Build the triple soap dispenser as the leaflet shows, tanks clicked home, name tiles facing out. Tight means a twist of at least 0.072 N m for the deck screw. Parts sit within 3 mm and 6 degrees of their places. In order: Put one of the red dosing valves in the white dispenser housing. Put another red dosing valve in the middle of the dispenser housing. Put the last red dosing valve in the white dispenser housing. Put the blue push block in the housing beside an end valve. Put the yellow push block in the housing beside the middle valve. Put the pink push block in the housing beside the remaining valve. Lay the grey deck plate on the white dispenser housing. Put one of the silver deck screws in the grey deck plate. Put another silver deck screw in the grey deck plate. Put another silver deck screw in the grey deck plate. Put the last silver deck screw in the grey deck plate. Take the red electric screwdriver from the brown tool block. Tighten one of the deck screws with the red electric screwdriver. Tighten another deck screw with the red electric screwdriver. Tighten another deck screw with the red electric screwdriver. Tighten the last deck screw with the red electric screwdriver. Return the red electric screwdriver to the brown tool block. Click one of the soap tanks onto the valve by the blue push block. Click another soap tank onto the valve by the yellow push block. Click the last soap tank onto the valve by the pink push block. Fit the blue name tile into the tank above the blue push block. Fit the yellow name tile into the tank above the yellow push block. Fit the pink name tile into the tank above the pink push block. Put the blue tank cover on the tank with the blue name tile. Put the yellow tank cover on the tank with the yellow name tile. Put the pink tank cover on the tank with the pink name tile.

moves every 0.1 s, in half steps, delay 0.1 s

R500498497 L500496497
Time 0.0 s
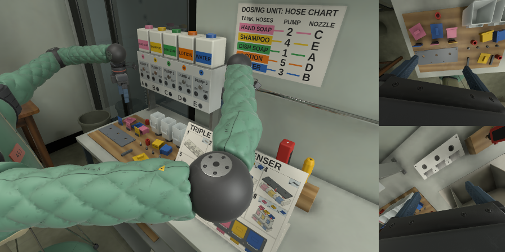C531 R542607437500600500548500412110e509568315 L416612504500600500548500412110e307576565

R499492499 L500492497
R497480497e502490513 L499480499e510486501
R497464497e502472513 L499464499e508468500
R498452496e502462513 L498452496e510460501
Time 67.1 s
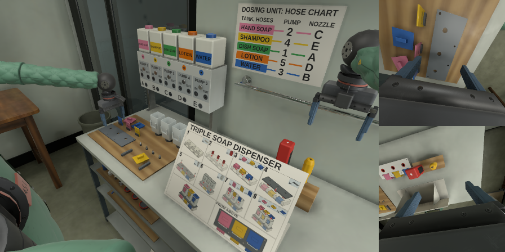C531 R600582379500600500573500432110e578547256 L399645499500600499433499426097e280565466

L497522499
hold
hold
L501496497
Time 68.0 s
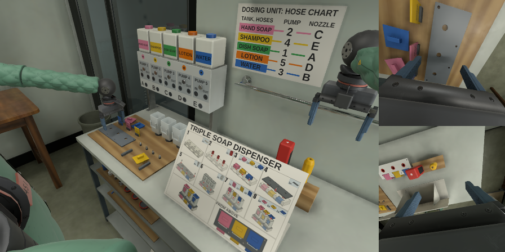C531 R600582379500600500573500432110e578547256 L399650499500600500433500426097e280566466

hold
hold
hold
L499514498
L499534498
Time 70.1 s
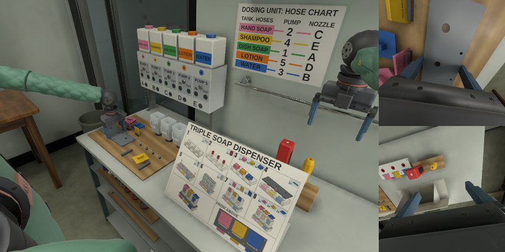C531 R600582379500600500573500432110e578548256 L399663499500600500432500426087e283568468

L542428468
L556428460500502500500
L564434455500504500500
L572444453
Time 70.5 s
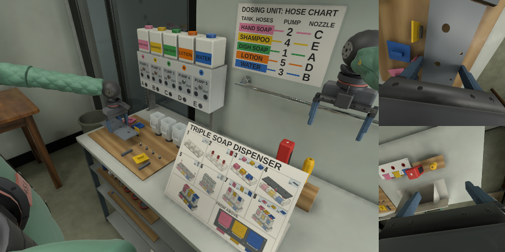C531 R600582379500600500573500432110e578548256 L408649493500600500432500427087e286566470

L576450456e574492539
L581456456
L583460456
L585466460
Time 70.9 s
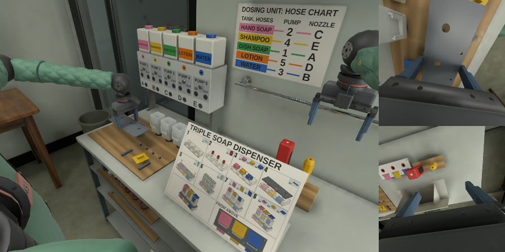C531 R600582379500600500573500432110e578547256 L425638483500600500431500428087e299565477

L586468462e597494536
L589472462
L590474464
L592476463
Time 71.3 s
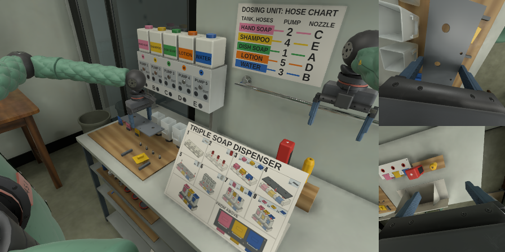C531 R601582379500600500573500432110e578547256 L444632475500600500431500428087e318564484

L591478466e607496521
L589480467
L589482467
L589484467499498498500
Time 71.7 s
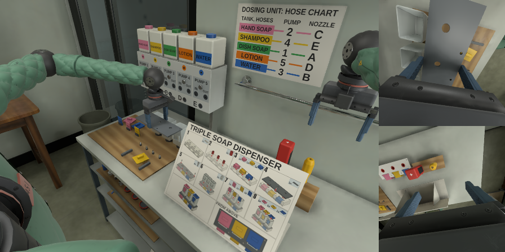C531 R601582379500600500573500432110e578548256 L465628468500600500431500428087e340563489

L589484467e608500502
L590486469e606496498
L592488468
L590492469502498499500
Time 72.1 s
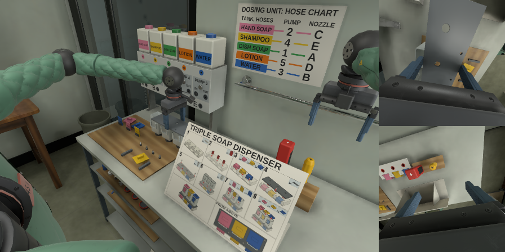C531 R601582379500600500573500432110e578548255 L486625460500600500432500427087e363562489

L593496469
L591502470e606510481
L591508470e606510476
L589516471e605514472
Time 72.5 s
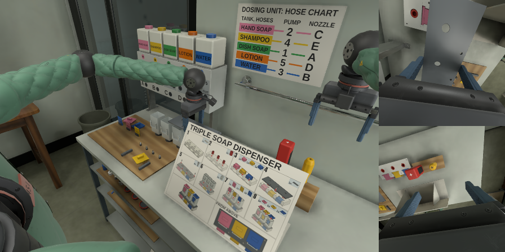C531 R601582379500600500573500432110e578547255 L507625454500600500432500426087e384562486

L588526474e599526468
L586536478e597530465
L578546480e593534462
L573558483e583544461
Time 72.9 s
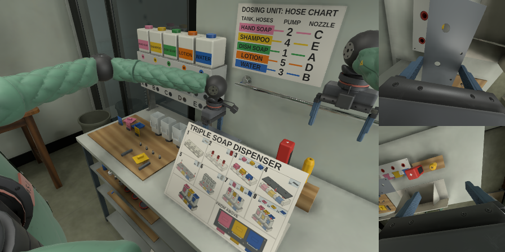C531 R601582379500600500573500432110e578547256 L527631448500600500432500426087e404565480

L567562486499502498500e578544459
L552564487e562542464
L538562490
L520546498
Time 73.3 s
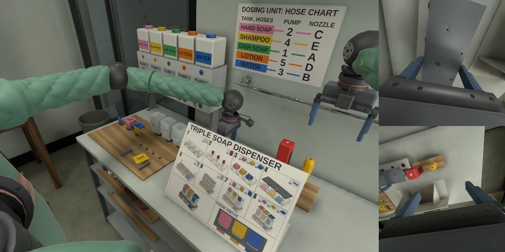C531 R601582379500600500573500432110e578547256 L542646444500600499432499427087e419573473

L506528499
L497512499
hold
hold
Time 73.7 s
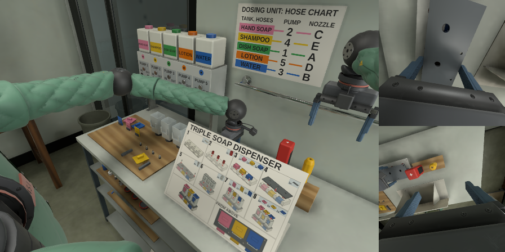C531 R601582379500600500573500432110e578547256 L545653444500600499432500427087e422577471

L498496501
hold
hold
L496496500
L495496503
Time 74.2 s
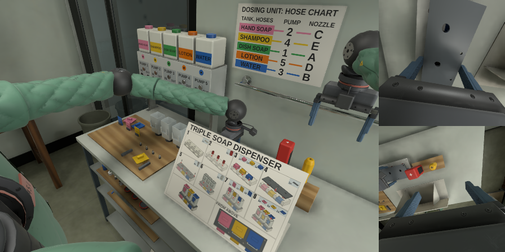C531 R601582379500600500573500432110e578547256 L545653444500600499432500427087e422577471

L495496503
hold
hold
hold
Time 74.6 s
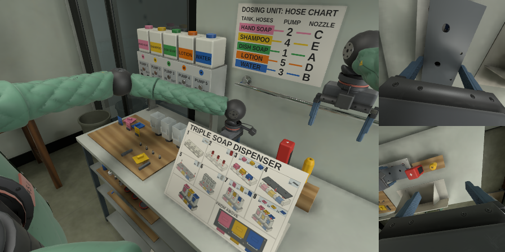C531 R601582379500600500573500432110e578547256 L545653444500600499432500427087e422577471

L502498499
L506500499
L509500500
L508500502
L507498501502500499500
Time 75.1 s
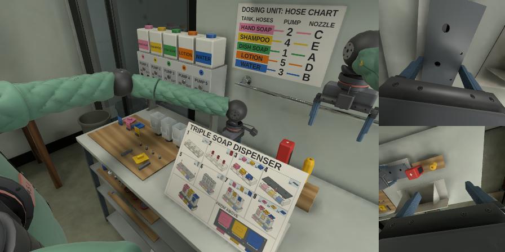C531 R601582379500600500573500432110e578547256 L547654444500600499432500427087e423578470

L508498498
L509500500
L507500501
L507500501
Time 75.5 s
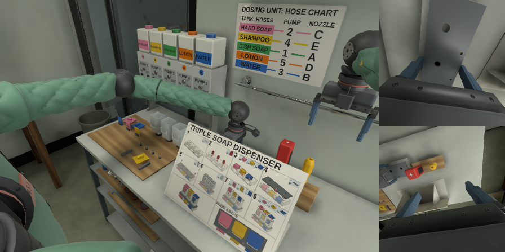C531 R601582379500600500573500432110e578547256 L549655444500600500432500427087e425578469

L507500501
L507500501
L509498500
L509498500
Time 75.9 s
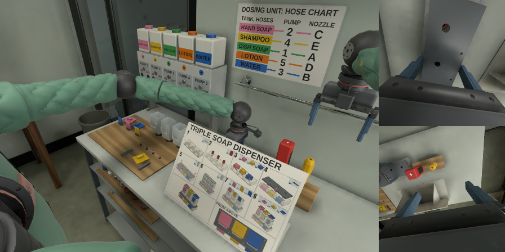C531 R601582379500600500573500432110e578547256 L551656445500600500432500427087e427579468

L507500501
L505502502500498500500
L503502501
L500500500500500500500
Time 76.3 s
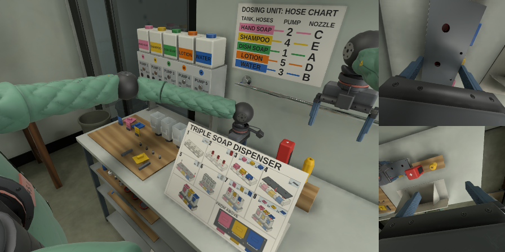C531 R601582379500600500573500432110e578547256 L553657445500600500432500426087e429580466

hold
hold
L497496499500500500511
hold
hold
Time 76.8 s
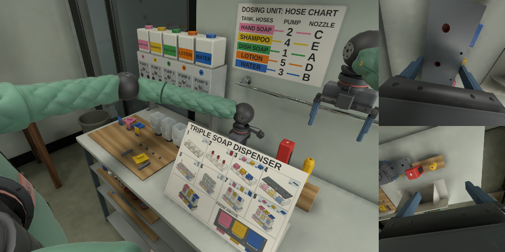C531 R601582379500600500573500432110e578547256 L554657445500600500432500426087e430580466

hold
L497488499
L496468500e511488494
L480450502499500498493e497480506
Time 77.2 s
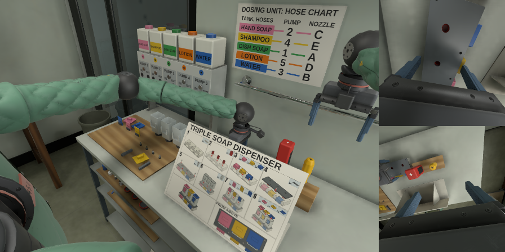C531 R601582379500600500573500432110e578547256 L554656445500600500432500426098e430580466

L451440502498500496500e468480525
L420448503496500497481e433488539
L389458506495500496500e404494550
L371474507493500495488e383502553
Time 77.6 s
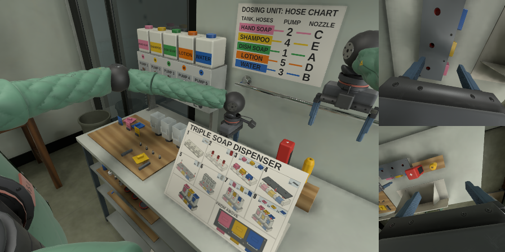C531 R601582379500600500573500432110e578547256 L541645445502600499432501426079e419574473

L364488506492500493500e376512548
L364494506493500495488e374514540
L366498505493500495500e376512532
L366498505493500495488e370508526
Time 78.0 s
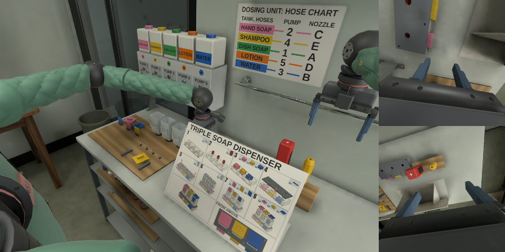C531 R601582379500600500573500432110e578547255 L512642447508600494432501426055e390573484

L364502506493502495500e368512518
L366506505493502495488e366514510
L366514505493500495500e364516502
L382524506493500495494e381514495
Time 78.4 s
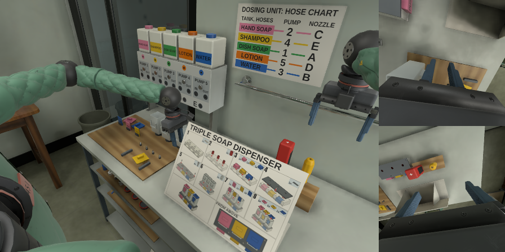C531 R601582379500600500573500432110e578547255 L483643448513599489432501427031e359574489

L403536506494500497500
L435540502
L464536501
L488524500
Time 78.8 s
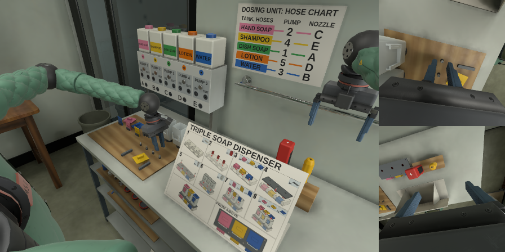C531 R601582379500600500573500432110e578547255 L465651449515598486432500427025e336577487

L496510500500500500500
hold
hold
hold
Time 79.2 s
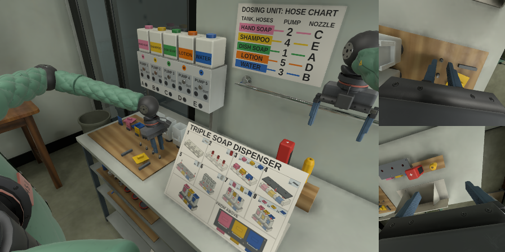C531 R601582379500600500573500432110e578547256 L464654449515598486432500427025e335578487

hold
hold
L499498498
L499498498
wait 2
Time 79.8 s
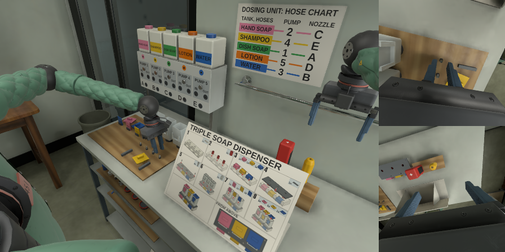C531 R601582379500600500573500432110e578547256 L464654449515598486432500427025e335578487

L497516499
L497532499
L499532498
L499524498
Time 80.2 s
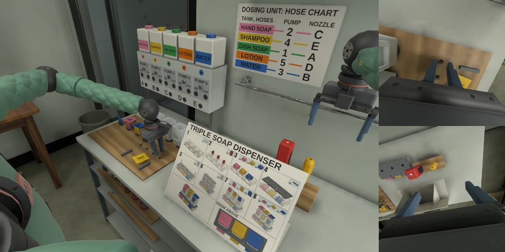C531 R601582379500600500573500432110e578547256 L464658449515598486432500427025e335580486

L497512499
L497502499499500498475
hold
hold
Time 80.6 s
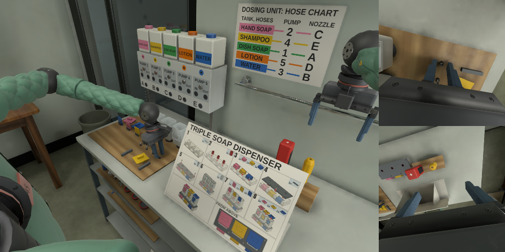C531 R601582379500600500573500432110e578547256 L464661449515598485432500427025e335582486

hold
hold
hold
L498494501
L497480499
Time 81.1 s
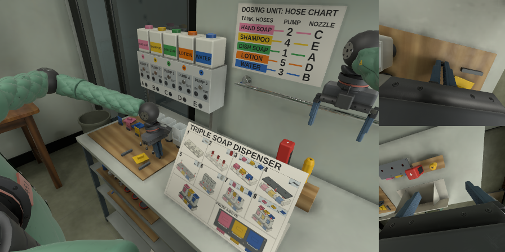C531 R601582379500600500573500432110e578547256 L464661449515598485432500427008e335582486

L499464498e509484504
L511448499
L528440496501498502500
L558454493501494502500
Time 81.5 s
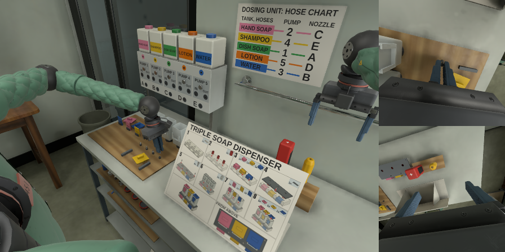C531 R601582379500600500573500432110e578547256 L466652449516598486432500426008e336579487

L586476491500490500500
L608494488500486500500e617510504
L616506486502486499500e623516499
L621506484501484497500e630514492
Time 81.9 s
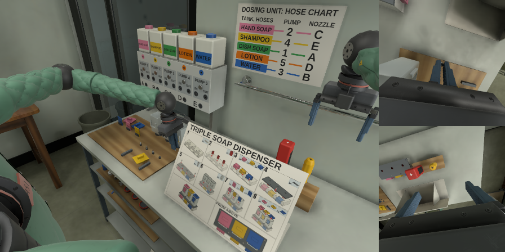C531 R601582379500600500573500432110e578547256 L487649447516598487439499421008e354578488

L618502483501482497500
L619494485501482497500
L619492485502482499500
L618490483502482499500
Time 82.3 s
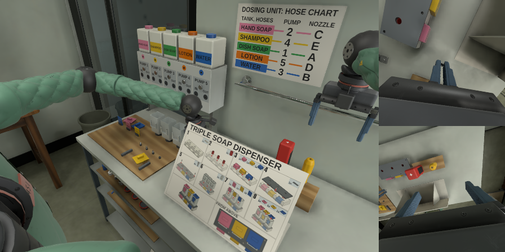C531 R601582379500600500573500432110e578547256 L514649444518598489449500414008e380580486

L620486482501482497500e621504463
L618486483501482497500e620500457
L618484483502482499500e621502450
L619486480502482499500e623504441
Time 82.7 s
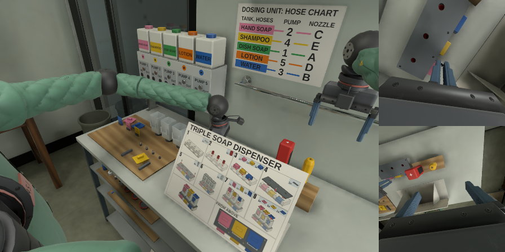C531 R601582379500600500573500432110e578547256 L541647439519598492462499408008e405580479

L620486477501484497500e617508435
L615488478501486497500e616504429
L608492480501488497500
L591504482501490497500
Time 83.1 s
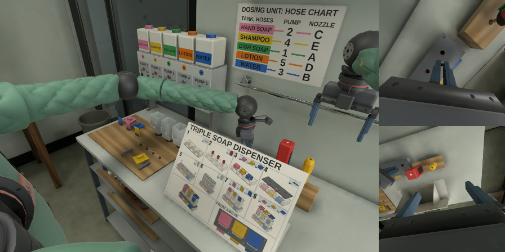C531 R601582379500600500573500432110e578547256 L567645435519598494473499404008e430579466

L564518488502492499500
L536524494502494499500
L512520498
L500512500
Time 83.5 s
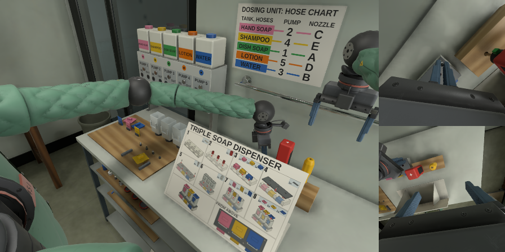C531 R601582379500600500573500432110e578547256 L580650432519598495478500402008e444581455

hold
hold
hold
hold
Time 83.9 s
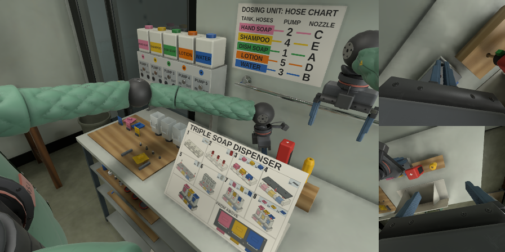C531 R601582379500600500573500432110e578547256 L580651432520598496478500403008e444583454

hold
L495494503
hold
hold
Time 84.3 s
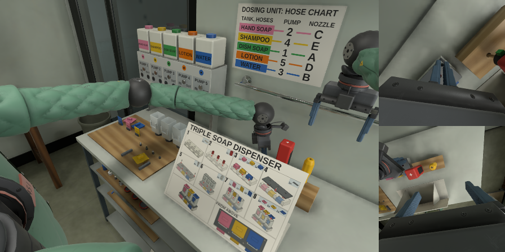C531 R601582379500600500573500432110e578547256 L580651432520598496478500402008e444583454

hold
L497498499
L496500497
L496504497
L497504499
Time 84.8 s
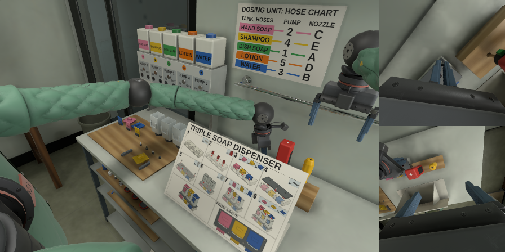C531 R601582379500600500573500432110e578547256 L580651432520598496478500403008e444583455

L497504499
L497502499
L497502499
L497504499
